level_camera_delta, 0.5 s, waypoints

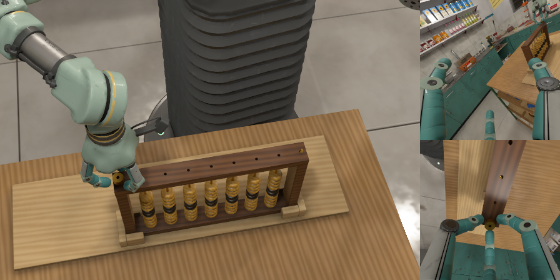R -159 954 521, 0 100 0, -12 0 -99, 28, tips 0 -22 146, 19 11 147, -19 10 146. L 509 873 779, -49 7 -87, -87 4 49, 142, tips 0 82 147, 71 -41 147, -71 -41 147. Camera 2013, 0 85 53, 100 0 0

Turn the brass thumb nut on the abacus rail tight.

R500500500500500500490t500506500i495497500m504498500 L500500500500500500500
